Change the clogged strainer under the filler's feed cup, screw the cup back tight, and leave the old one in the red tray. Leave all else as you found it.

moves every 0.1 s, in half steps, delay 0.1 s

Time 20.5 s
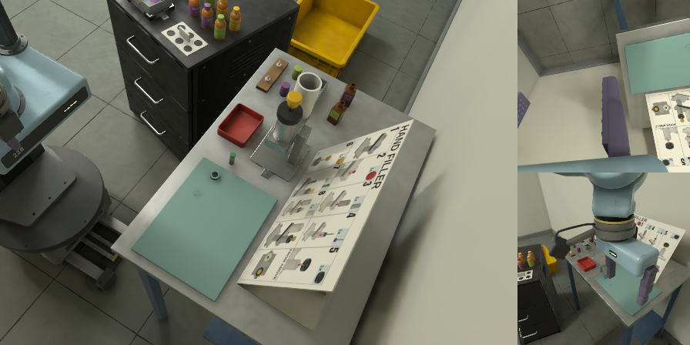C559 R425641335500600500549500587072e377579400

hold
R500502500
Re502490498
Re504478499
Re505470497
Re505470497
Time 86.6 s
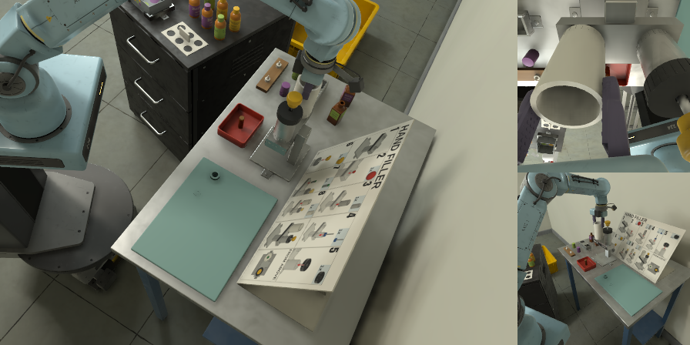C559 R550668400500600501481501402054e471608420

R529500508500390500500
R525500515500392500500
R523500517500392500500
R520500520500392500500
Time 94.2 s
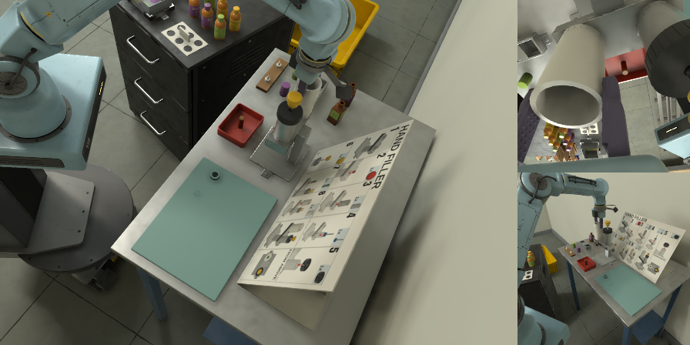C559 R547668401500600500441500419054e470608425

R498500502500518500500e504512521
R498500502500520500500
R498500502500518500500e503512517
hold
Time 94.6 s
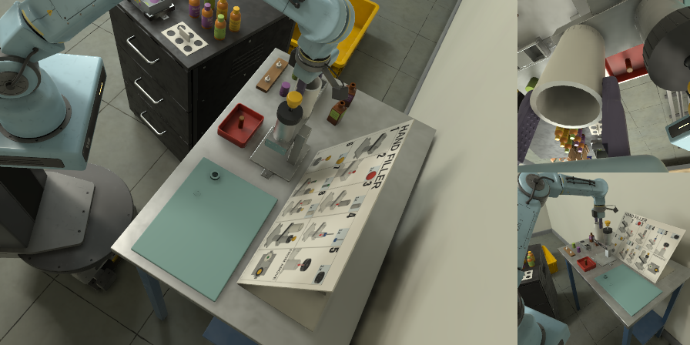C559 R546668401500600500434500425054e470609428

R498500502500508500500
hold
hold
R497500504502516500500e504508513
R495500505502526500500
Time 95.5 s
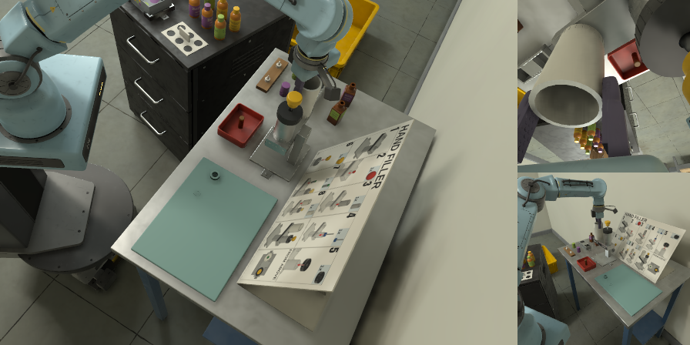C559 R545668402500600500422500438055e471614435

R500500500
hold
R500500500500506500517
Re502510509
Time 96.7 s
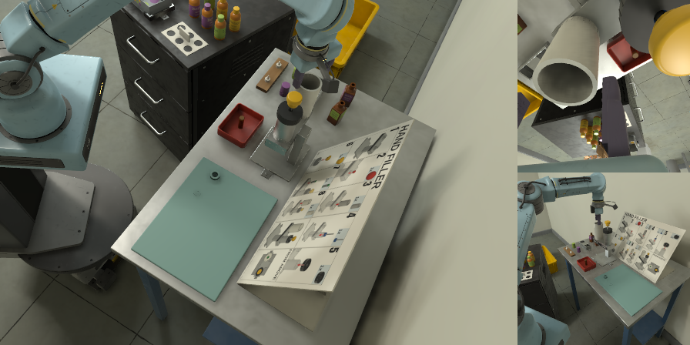C559 R542660402500600501421500439072e471616439

R419444498500470500500
R433464499500474500500
R453478499500482502500
R480490500500492502500
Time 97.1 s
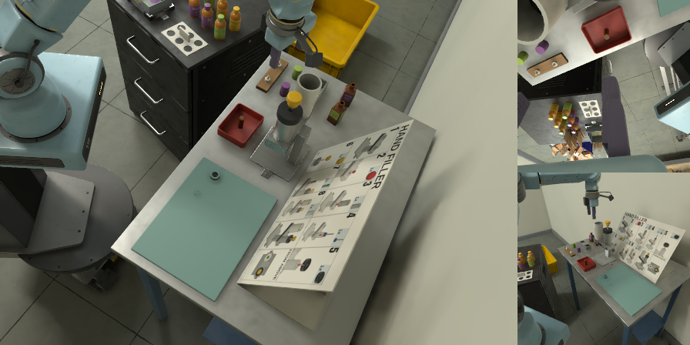C559 R527648402501600501434501425072e457602443

hold
R500500500
hold
hold
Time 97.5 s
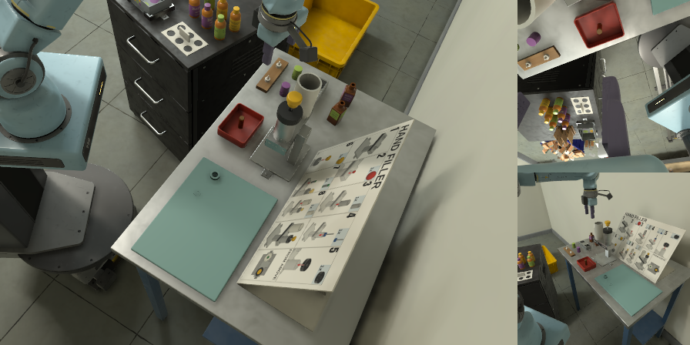C559 R525647401500600501437501423072e455600443

hold
hold
hold
hold
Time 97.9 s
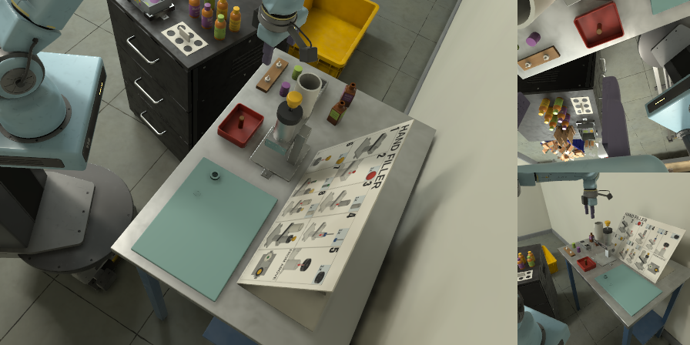C559 R525647401500600501437500423072e455600443

hold
hold
hold
hold
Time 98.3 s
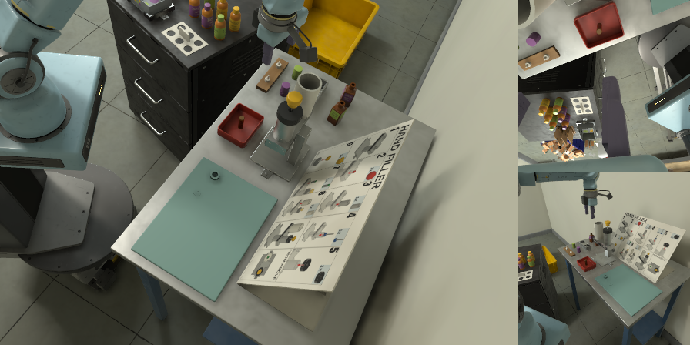C559 R525647401500600501437500423072e455600443

done
